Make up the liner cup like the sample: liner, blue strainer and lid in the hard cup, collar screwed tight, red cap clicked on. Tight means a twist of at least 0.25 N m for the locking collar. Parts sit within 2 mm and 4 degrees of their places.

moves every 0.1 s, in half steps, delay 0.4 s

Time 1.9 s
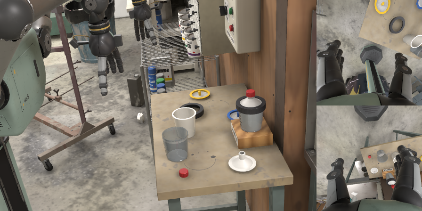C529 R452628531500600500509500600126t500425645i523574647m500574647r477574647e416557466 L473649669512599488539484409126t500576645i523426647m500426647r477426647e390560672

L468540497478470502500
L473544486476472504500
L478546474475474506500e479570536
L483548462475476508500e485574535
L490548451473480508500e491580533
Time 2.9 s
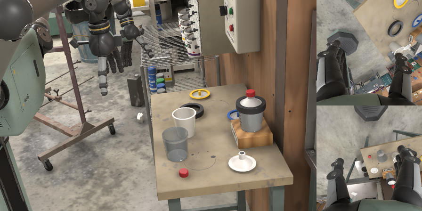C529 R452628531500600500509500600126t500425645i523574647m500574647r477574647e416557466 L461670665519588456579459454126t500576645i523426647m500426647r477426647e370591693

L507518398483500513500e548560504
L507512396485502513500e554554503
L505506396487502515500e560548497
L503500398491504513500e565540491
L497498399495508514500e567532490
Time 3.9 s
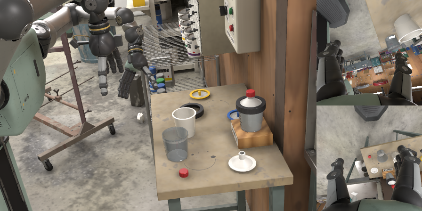C529 R452628531500600500509500600126t500425645i523574647m500574647r477574647e416557466 L462681614500574432590471468126t500576645i523426647m500426647r477426647e392622696

L482490446516508505500e562474473
L482492456518506506500e557462469
L483492464520504504500e551454468
L484494475522502502500e547456464
L487494483524502500500e543452468
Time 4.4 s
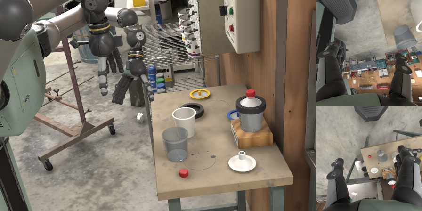C529 R452628531500600500509500600126t500425645i523574647m500574647r477574647e416557466 L458679594488579440589482459126t500576645i523426647m500426647r477426647e410620690

L489494491524500498500e535446467
L490496497524498498500e529444466
L492496503524498498500e525446468
L495494510524496496500e519446467
L497492514523494494500e513448469
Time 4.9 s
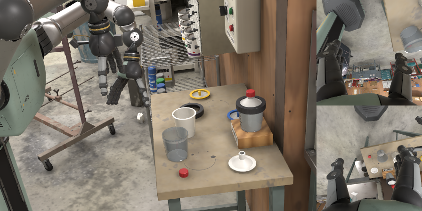C529 R452628531500600500509500600126t500425645i523574647m500574647r477574647e416557466 L455678588485589457588493454126t500576645i523426647m500426647r477426647e423609682

L499492516523494494500e511450471
L500492518521494494500e507452470
L500492520519494494500e500454476
L502492520517494493500e500460476
L502492518517494493500e502464476
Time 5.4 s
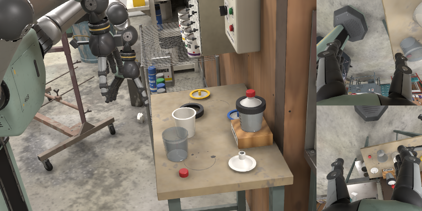C529 R452628531500600500509500600126t500425645i523574647m500574647r477574647e416557466 L454677590489596475590499456126t500576645i523426647m500426647r477426647e428594674

L500490518514494495500e500468478
L501490516512494495500e498472482
L501492514510496495500e497478486
L501494510508496497500e499482488
L501494508506496497500e501486488
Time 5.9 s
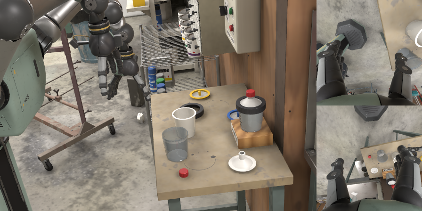C529 R452628531500600500509500600126t500425645i523574647m500574647r477574647e416557466 L455675597496600492593501462126t500576645i523426647m500426647r477426647e428583667

Le501492494
hold
L498498500
hold
hold
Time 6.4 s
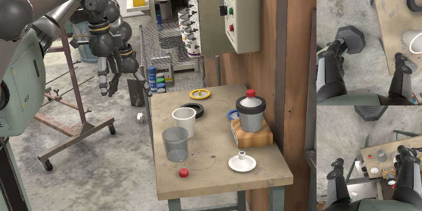C529 R452628531500600500509500600126t500425645i523574647m500574647r477574647e416557466 L456674600500600500594500466126t500576645i523426647m500426647r477426647e427577664

hold
hold
hold
L496498498
hold
L496498498
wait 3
B507498500
B518495500
B531491500
B540488500
B546486500
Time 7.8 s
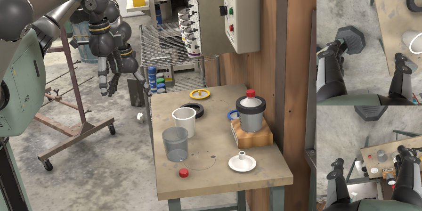C529 R452628531500600500509500600126t500425645i523574647m500574647r477574647e416557466 L456674600500600500594500466126t500576645i523426647m500426647r477426647e427576664

B548486500
L494496499 B546487500
B539489500
B529492500
B517495500
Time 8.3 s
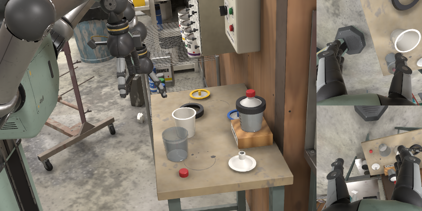C529 R469629525500600500509500600126t500425645i523574647m500574647r477574647e433557460 L473674594500600500594500466126t500576645i523426647m500426647r477426647e443576657

hold
hold
hold
hold
hold
